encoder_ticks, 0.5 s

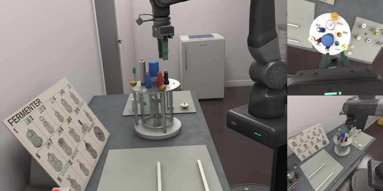R joints 19 16 82 0 82 -7, 440 -197 309, 0 0 -100, -20 -98 0, 36. Torso joints 447. Base. Camera 985 719 512, -41 -85 -32, -89 46 -8
2261,2235,2979,2048,2977,1970,36,447,0,0,2048

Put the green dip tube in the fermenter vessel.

2418,2322,2881,2048,2987,1794,36,447,0,0,2048
